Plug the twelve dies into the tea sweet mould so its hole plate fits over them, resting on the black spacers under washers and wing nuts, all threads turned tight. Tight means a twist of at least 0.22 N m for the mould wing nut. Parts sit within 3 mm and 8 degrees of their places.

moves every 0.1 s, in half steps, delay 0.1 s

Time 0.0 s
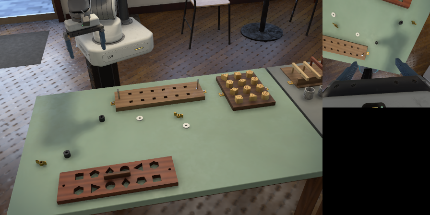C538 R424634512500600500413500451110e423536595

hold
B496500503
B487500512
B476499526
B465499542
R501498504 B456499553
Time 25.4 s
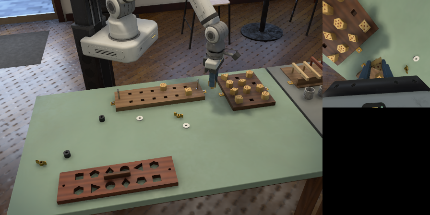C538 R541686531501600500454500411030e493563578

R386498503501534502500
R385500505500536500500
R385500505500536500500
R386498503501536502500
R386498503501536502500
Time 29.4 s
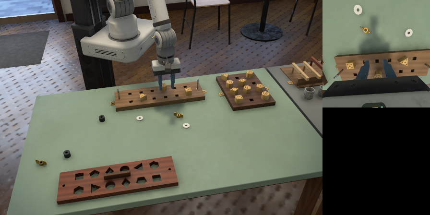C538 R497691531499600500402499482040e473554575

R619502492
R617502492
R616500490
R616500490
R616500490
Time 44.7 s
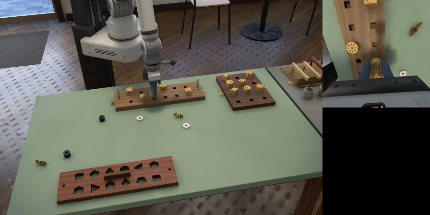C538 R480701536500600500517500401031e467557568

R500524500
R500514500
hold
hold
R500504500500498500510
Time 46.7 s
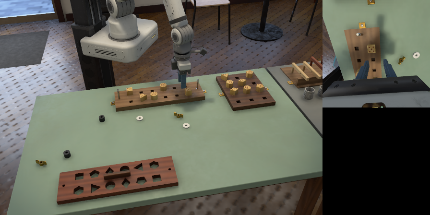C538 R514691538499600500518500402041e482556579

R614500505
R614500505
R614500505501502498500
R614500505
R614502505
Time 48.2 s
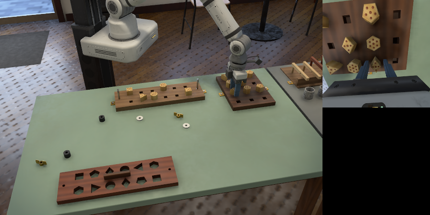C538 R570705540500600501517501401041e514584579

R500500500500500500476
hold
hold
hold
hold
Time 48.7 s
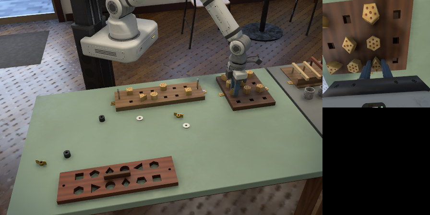C538 R570705540500600501517501401027e514584579

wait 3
R500488500
R500466500
R498440501500508500500
R496420499500522500500
R482422501500534500500
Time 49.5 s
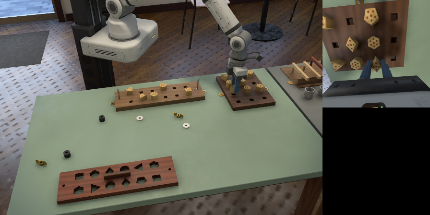C538 R570699540500600500515500401027e512580580

R457440504500538500500
R431466508501540502500
R411484508501540502500
R401496511501540502500
R397498512500540500500
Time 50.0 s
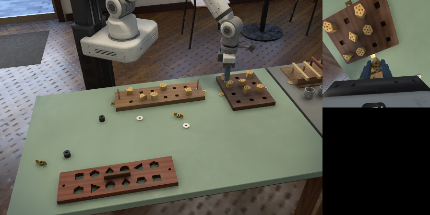C538 R557686542500600500482500402027e502566583

R397498512500538500500
R397498510500538500500
R397500510501538502500
R397500512501540502500
R397498512501540502500
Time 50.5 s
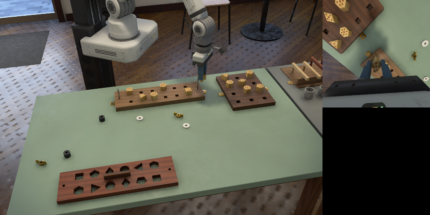C538 R531686544501600500450500414027e488556585

R397498512500538500500
R398498509500538500500
R398500509501540502500
R397500510501540502500
R397500512501538502500
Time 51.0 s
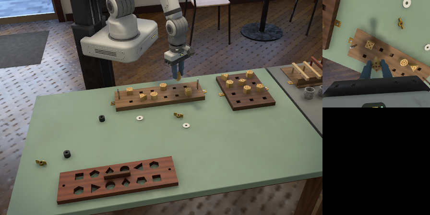C538 R504686547501600500423501436027e475549585

R401502511500538500500
R407508511501538502500
R425526508501538502500
R452550506501538502500
R476564503499532502500
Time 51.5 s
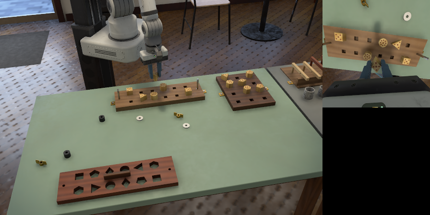C538 R480688550500600500406501466027e463546584

R492558500498522501500
R500538500500512500500
R500516500
hold
hold
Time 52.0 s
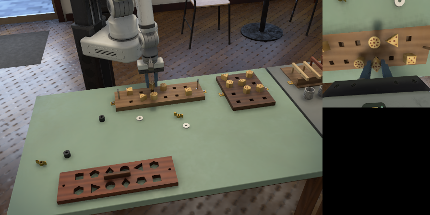C538 R477700550500600501401500483027e467553574

hold
hold
R500510500
R500522500
R500528500
R500524500
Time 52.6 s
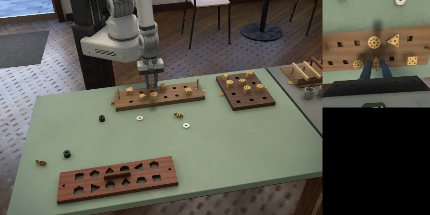C538 R477702550500600501401500483027e467554572

R500514500
R500506500
hold
hold
R500502500500500500513
hold
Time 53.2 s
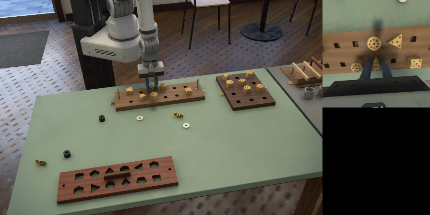C538 R477705550500600501401500483027e469557569

hold
hold
hold
hold
R500488500
R500466500500498500500
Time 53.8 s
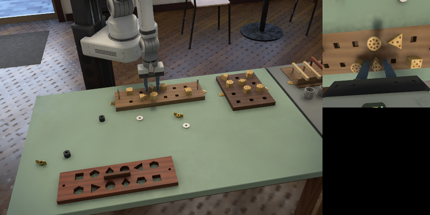C538 R477705550500600501401500483040e469557569

R506444500499490498500
R517432501499478498500
R543440504500466500500
R573462505501462502500
R594484507500460500500
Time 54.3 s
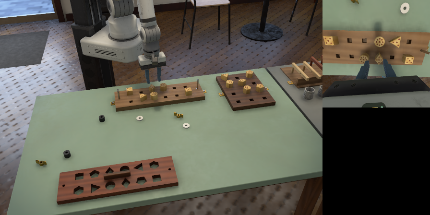C538 R481693551500600500405500469040e466548581

R606496506500460500500
R609500507500460500500
R611502509500462500500
R611502509499462498500
R611500509501460498500
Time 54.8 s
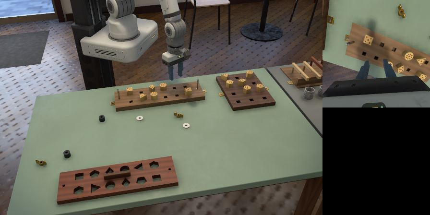C538 R508691553499600500421499439040e479551585

R611500509502460499500
R611500509500462500500
R611500509499462498500
R609500509499460498500
R609502507502460499500
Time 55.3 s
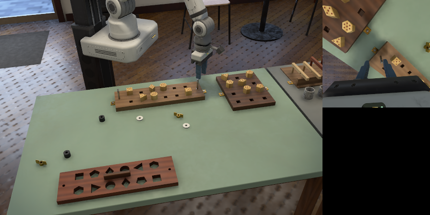C538 R536691555499600500447500415040e494557588

R611502509502462499500
R611500509499462498500
R609500509499460498500
R605504508499460498500
R600512508500462500500
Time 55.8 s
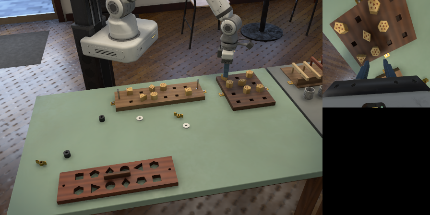C538 R564691557499600500480500402040e507568590

R579530506500462500500
R549554504499462498500
R521566502501468498500
R506558500499480498500
R502538499499490498500
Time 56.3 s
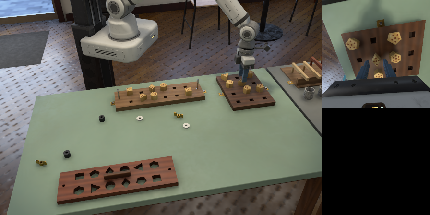C538 R581700558499600500512500401040e519582590

hold
hold
R498500501500500500500
R500500500
hold
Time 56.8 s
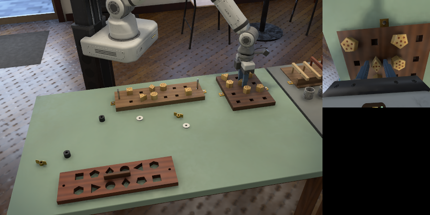C538 R582705558500600500517500401040e520585589

R500498500500500500477
hold
hold
hold
hold
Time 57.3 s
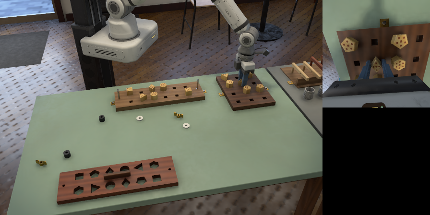C538 R582705558500600500517500401028e520585589

hold
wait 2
R500488500
R500466500
R498440499500510500500
R496420499500524500500
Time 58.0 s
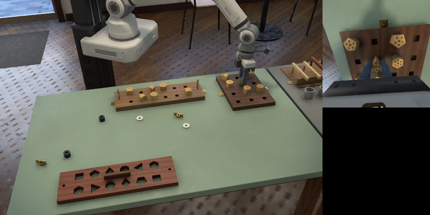C538 R582701558500600500517500401027e519583589

R482422495500534500500
R460440491500538500500
R435464486500538500500
R417484481501538502500
R404494479501538502500
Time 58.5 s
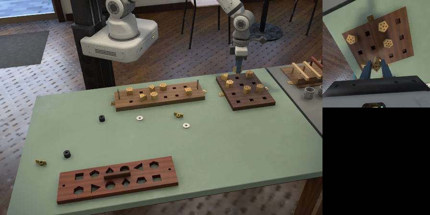C538 R572686556501600500486500401027e511570591

R399500478500540500500
R399498478500540500500
R401498477501540502500
R401500477501538502500
R399500478500538500500
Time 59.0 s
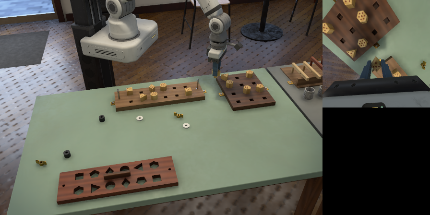C538 R547686550500600500453500412027e498560588

R399498476500538500500
R399498476501540502500
R401500477501540502500
R401500477498538501500
R399498478498538501500
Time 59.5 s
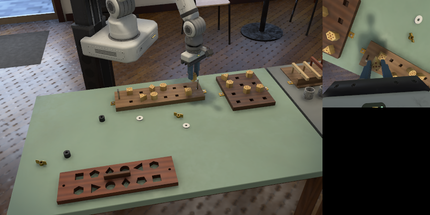C538 R521686544500600501425501434027e485554584

R399498478501538502500
R404502479501540502500
R410510479500540500500
R428528484500538500500
R453552491501536502500
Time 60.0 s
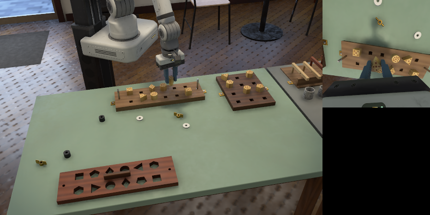C538 R497687539501600500407501463027e472550581

R478564496501530502500
R493556498498522501500
R498536501498512501500
R500516500
hold
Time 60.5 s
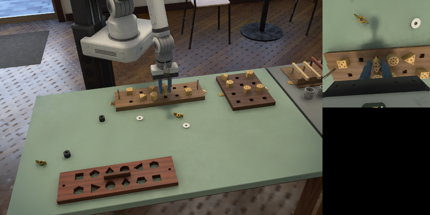C538 R493700538500600500402500482027e474557572

hold
hold
R500510500
R500522500
R500528500
R500524500
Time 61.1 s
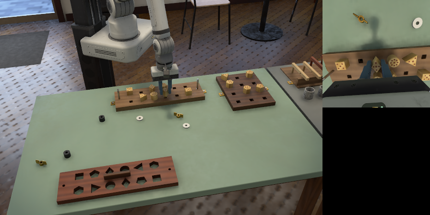C538 R493702538500600500402500482027e475559570

R500516500
R500506500
hold
hold
R500504500500500500513
hold
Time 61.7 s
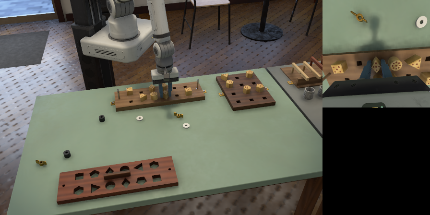C538 R493705538500600500402500482027e476561568

hold
hold
R500498500
hold
R500486500
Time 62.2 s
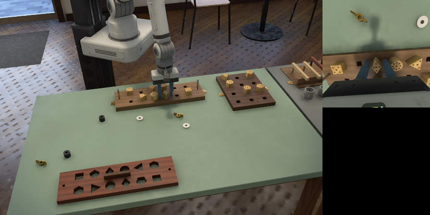C538 R493706538500600500402500482040e476561568

R500464500
R511440501
R532426501
R564436504
R594466507
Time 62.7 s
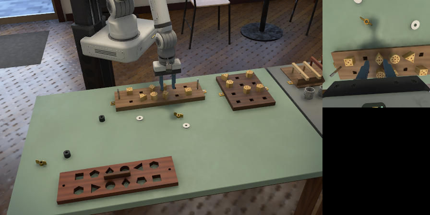C538 R497693538500600500402500482040e474555575

R613490508
R619500508
R618500511
R618500511
R617502509
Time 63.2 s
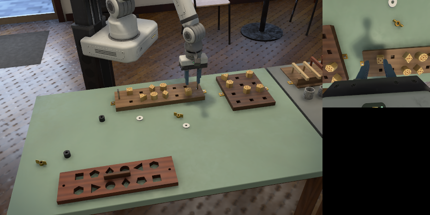C538 R525691540499600500402499482040e486557580

R619502508
R617500509501502498500
R617500509
R617500509
R619502508
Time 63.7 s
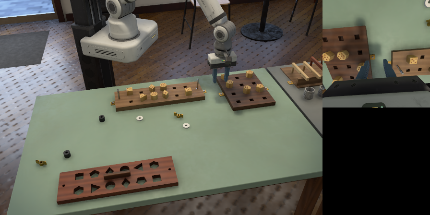C538 R556691542500600500401500483040e501567582

R617500509
R617500509
R617502509
R616508509
R598528508
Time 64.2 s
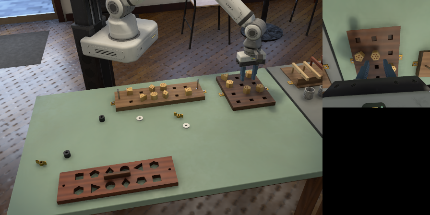C538 R586691544500600500401500483040e516583584

R566556505
R534572502
R512564498
R502540499
R498518501
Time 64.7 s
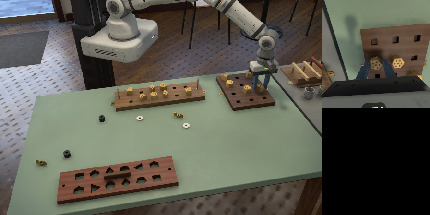C538 R599704545500600501401500483040e526603584

hold
hold
hold
R499498498500500500482
hold
R498500501
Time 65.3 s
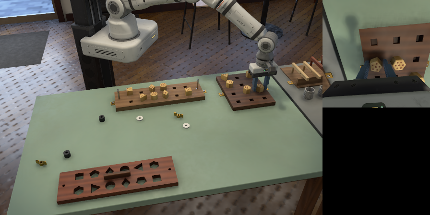C538 R599706545500600500401500483036e526604584

hold
hold
R500500500
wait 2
R500488500
R500466500
R500440500500490500500
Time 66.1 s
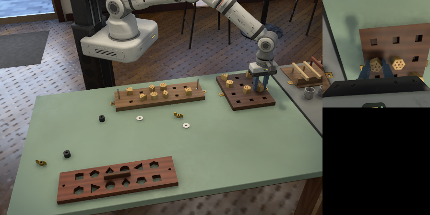C538 R599704545500600500401500483032e526603584

R496420499500476500500
R480420497500466500500
R459436496500462500500
R434462495500462500500
R413482495501462502500
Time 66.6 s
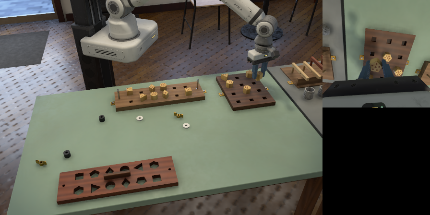C538 R593687545501600500409501460032e521590585

R398494495501462502500
R396498494500460500500
R396498494500460500500
R396498494499460502500
R396498494499462502500
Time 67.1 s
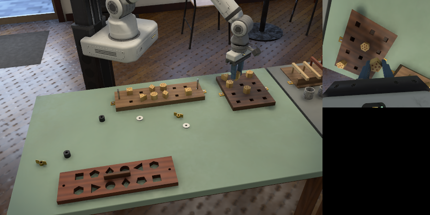C538 R567686543501600500428501431032e508572584

R396500494500462500500
R394498494500462500500
R394498494501460502500
R396498494501460502500
R396500494501462502500
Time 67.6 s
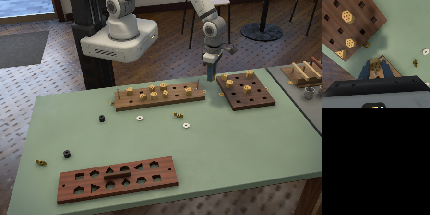C538 R540686542500600500456500410032e495561583

R396498494500462500500
R396498494500460500500
R400502494500460500500
R407510495499460502500
R425528495499462502500
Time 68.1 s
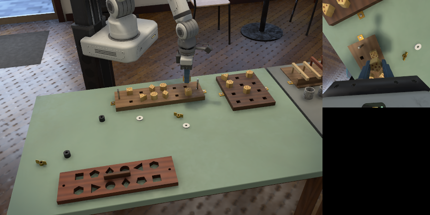C538 R514687540501600500489501401032e481553582

R453554497501462502500
R477566499500468500500
R494558500500478500500
R498536501
R500516500500496500500
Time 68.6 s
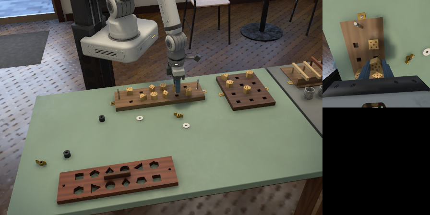C538 R506699540500600501516501401032e480558574

R500504500
hold
hold
R502510499
R502520501
R502526501498500501500
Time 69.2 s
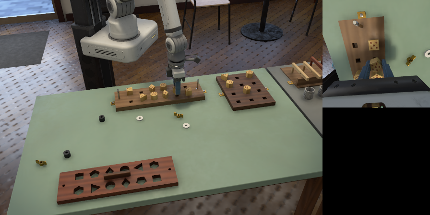C538 R506701540500600501517501401032e482560573

R500524500
hold
R500504500
hold
hold
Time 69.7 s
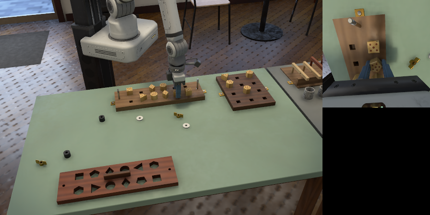C538 R506705540500600500517500401032e484563571

R500502500500500500510
R500502500500500500509
hold
hold
R500488500
R500466500
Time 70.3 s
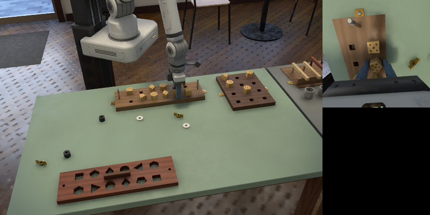C538 R506706540500600500517500401041e484563571

R507442502
R523424506
R550434512
R581460520
R602486526502500499500
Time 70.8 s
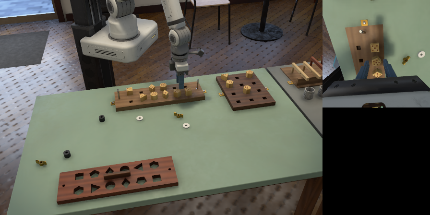C538 R511692541500600499517499401041e481555579

R609498528
R609500528
R609500528
R609500528
R609502528
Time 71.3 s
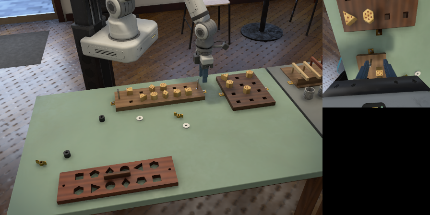C538 R538690548500600500517500401041e494559585

R606506527
R604512527
R586530522
R555558515
R525570505
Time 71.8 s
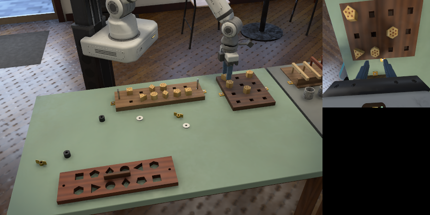C538 R564693555500600500517500401041e508569589

R507560502
R500536500
R498516501
hold
hold
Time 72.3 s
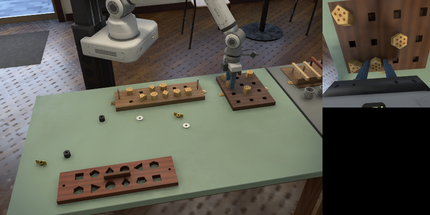C538 R567705555500600500517500401041e514578586

hold
R500498500500500500479
hold
hold
hold
hold
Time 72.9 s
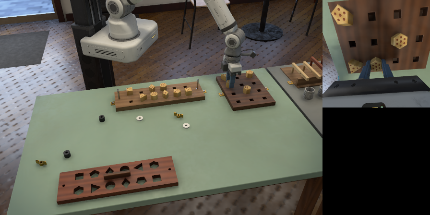C538 R567705555500600500517500401030e514578586

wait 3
R500488500
R500468500
R500446500500510500500
R500436500500524500500
R496436499500534500500
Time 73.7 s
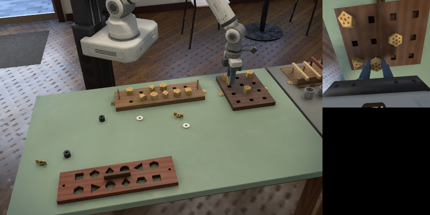C538 R567698555500600500512500401029e512574588

R489444499500538500500
R477454501500538500500
R465468502501538502500
R452480502501538502500
R442492501500538500500
